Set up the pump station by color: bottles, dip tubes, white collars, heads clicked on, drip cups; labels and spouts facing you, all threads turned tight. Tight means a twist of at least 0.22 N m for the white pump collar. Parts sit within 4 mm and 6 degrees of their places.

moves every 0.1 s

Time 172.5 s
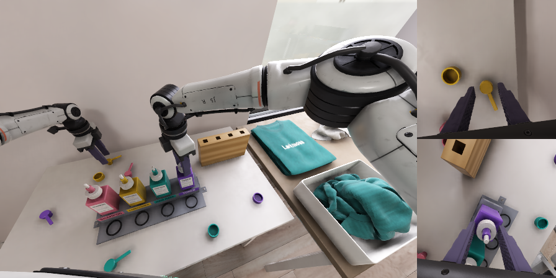C544 R478607320500600500566500425047e544518292 L376636353500600500464500593047e383543283

R500500501500445500500
R500500500500446500500
R500500500500446500500
R500500500500446500500
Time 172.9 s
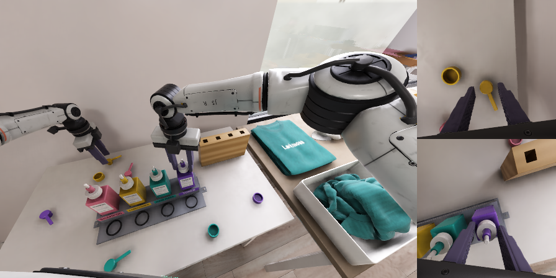C544 R478607320500600500600500498047e546522293 L376636353500600500464500593047e383543283

R500500500500446500500e502502500
R500500500500445500500
R500500500500445500500
R500500500500446500500
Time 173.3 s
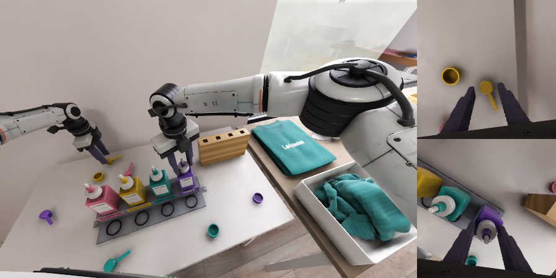C544 R478606320500600500568500573047e546524293 L376635353500600500464500593047e383543283

R500500500500446500500
R500500500500446500500
R500500500500446500500
R500500500500446500500
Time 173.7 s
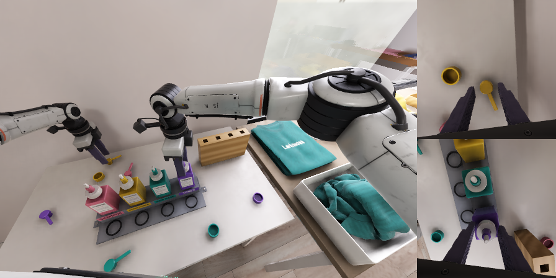C544 R478606320500600500491500600047e547526294 L376635353500600500464500593047e383543283

R500500500499446500500
R500500500500445500500
R500500500500445500500
R500500500500446500500
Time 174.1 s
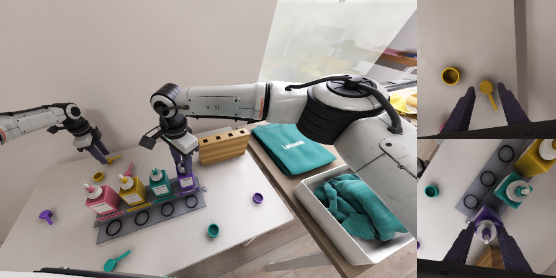C544 R478606320500600500420500560047e548528294 L376635353500600500464500593047e383543283

R500500500500446500500
R500500500500446500500
R500500500500449500487
R500500500500469500500
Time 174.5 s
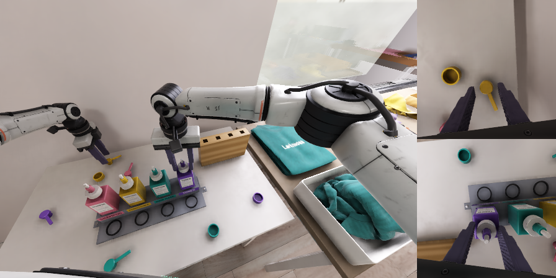C544 R478606320500600500401500483047e548530295 L376636353500600500464500593047e383543283

R500500500500490500500
hold
hold
R500500500500500500495
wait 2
R500500500500524500500
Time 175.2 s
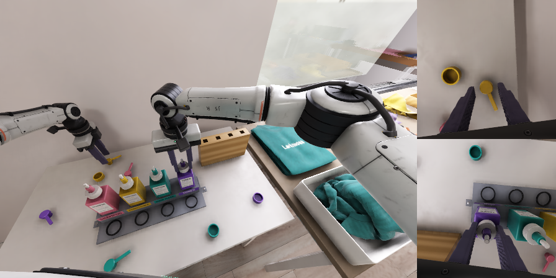C544 R478606320500600500403500474037e548530295 L376636353500600500464500593047e383543283

R500500500500548500500
R500500500500555500500e499492499
R500500500500555500500
R500500500500555500500
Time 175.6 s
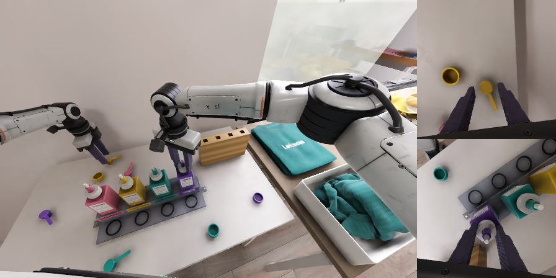C544 R478606320500600500413500550037e548528294 L376635353500600500464500593047e383543283

R500500500500555500500
R500500500500556500500
R500500500500556500500
R500500500500555500500
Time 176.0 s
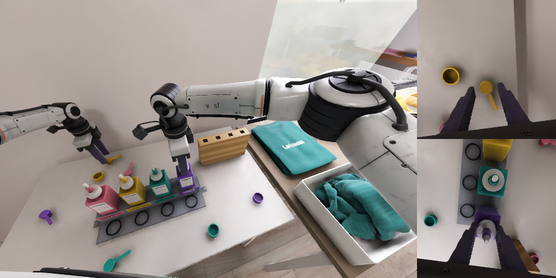C544 R478606320500600500481500598037e547526294 L376635353500600500464500593047e383543283

R500500500500555500500
R500500500500556500500
R500500500500556500500
R500500500500556500500
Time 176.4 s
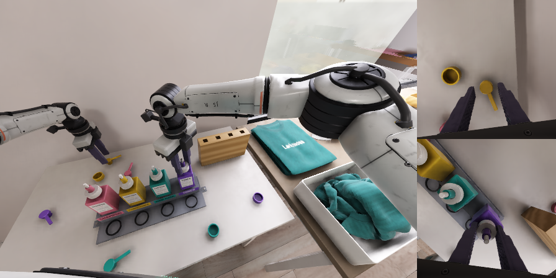C544 R478606320500600500553500585037e547524294 L376635353500600500464500593047e383543283

R500500500500555500500
R500500500500555500500
R500500500500556500500
R500500500500556500500
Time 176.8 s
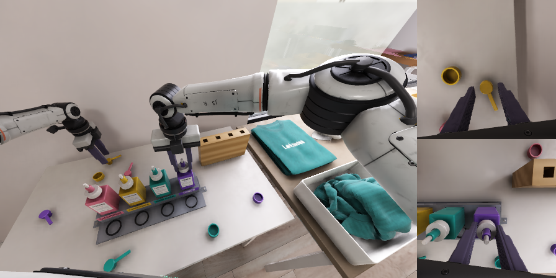C544 R478606320500600500600500506037e546522293 L376635353500600500464500593047e383543283

R500500500500556500500e496491498
R500500500500555500500
R500500500500554500500
R500500500500545500500
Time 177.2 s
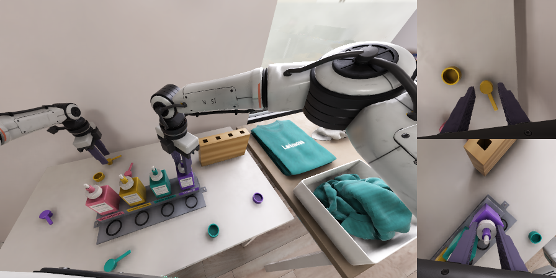C544 R478607320500600500572500430038e544519292 L376636353500600500464500593047e383543283

R500500501500533500500 L500501500
R500500500500522500500 L500508500
R500500500500513500500 L501515500
R499500500500508500500 L501517500
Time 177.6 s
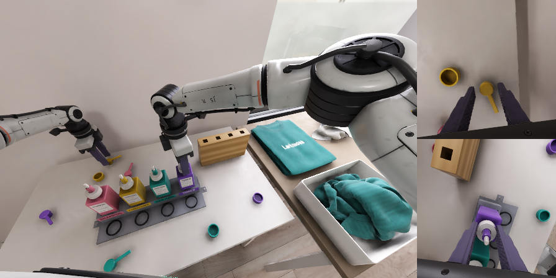C544 R478607320500600500544500410038e544517292 L376638353500600500464500593047e384545284

R499500500500506500500 L500514500
R500500500500504500500 L500508500
L499503501
hold
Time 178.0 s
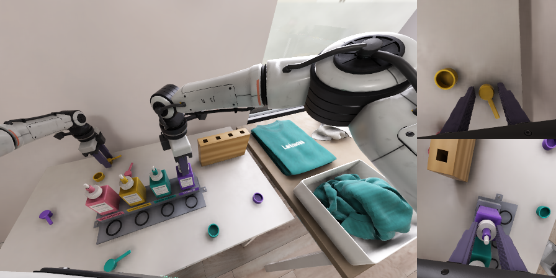C544 R478607320500600500539500408037e544517292 L376643353500600500464500593047e385547284

L500500500
R500500500500501500517 L500500499500500500475
hold
hold
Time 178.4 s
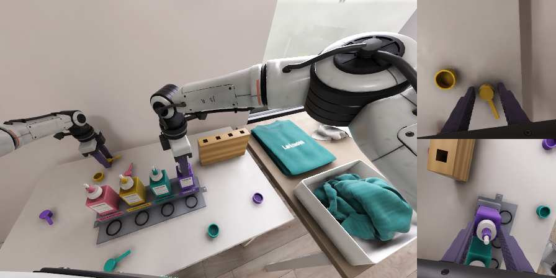C544 R478607320500600500539500408054e544517292 L376643353500600500464500593047e385547284

hold
hold
hold
R500498500 L500498500
R500489500 L501487500
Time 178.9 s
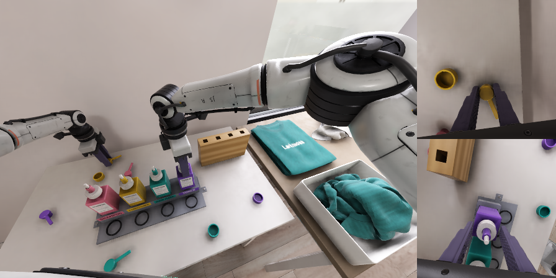C544 R478606320500600500538500408054e544517292 L376643353500600500464500593028e385547284

R500477500 L502473499500502500490
R502465500 L508458493500508500500
R506460500 L515449487500514500500e479471478
R520469498 L524449480500521500500
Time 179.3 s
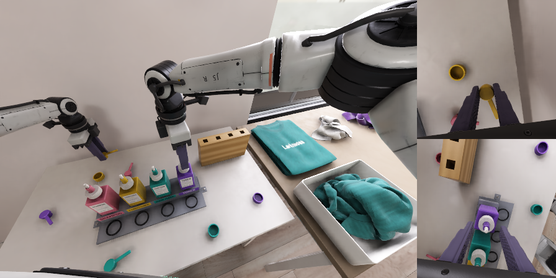C544 R479592320500600500538500408054e546510290 L379626350500600501475499597028e378537278

R537484497 L531455474499528500500
R548498497500499500500 L536461470498534500500
R553507496e548491497 L539466467498537499500
R554511496e548494494 L541469465499538499500
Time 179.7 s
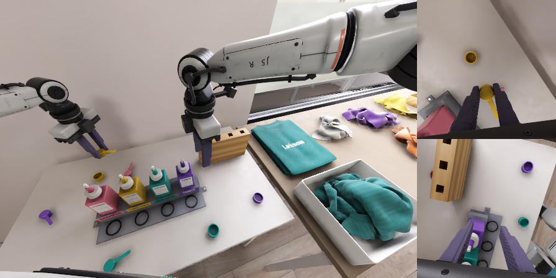C544 R499590319500600501539501408054e565504289 L394608338500600501524500597028e371532266

R554512496499499500500e547498492 L542470465499539499500
R554512496e546501489 L542471465499539500500
R554511496500499499500e545504487 L542471466499539500500
R553511496500499499500e543504484 L542472465498540500500
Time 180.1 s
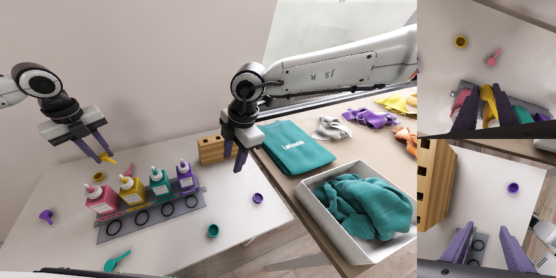C544 R523595317499600501540501409054e587504284 L413594322499600501574500567028e368529261

R551510496 L542473465498539499500
R540508497 L539479466498537499500
R526506498500499499500 L535488470499534500500
R512503499 L524503480499523499500
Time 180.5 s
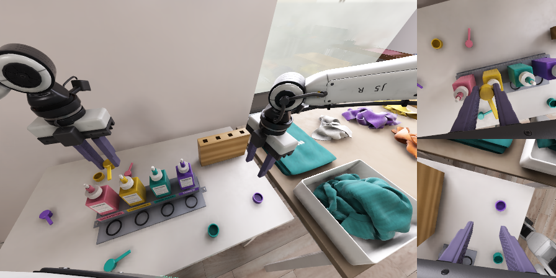C544 R540599315500600500541500409054e600506277 L429585308499600501599501517028e369527263

L513514490498511499500
L505512496499504499500
hold
hold
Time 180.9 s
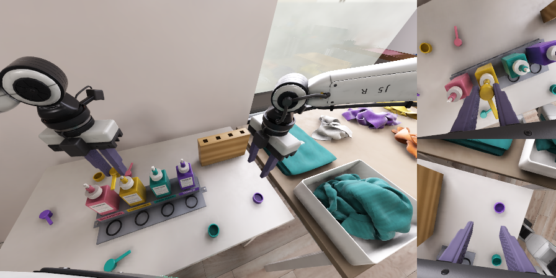C544 R541599315500600500542500409054e601506277 L433589305500600500600500507028e370528264

hold
L500505501
L500509501
L500510501
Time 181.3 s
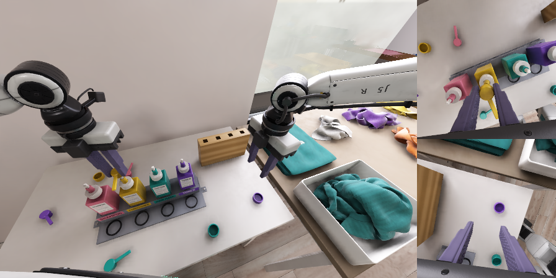C544 R541599315500600500541500409054e601506277 L433591305500600500600500507028e370528264

L500510500500501500500
L500511500
L500514500
R500500501 L500514500
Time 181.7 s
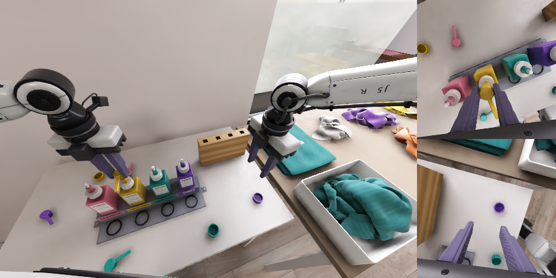C544 R541599315500600500541500409054e600506277 L433594306500600500600500506028e370529264

L500516500
hold
L499512500
hold
hold
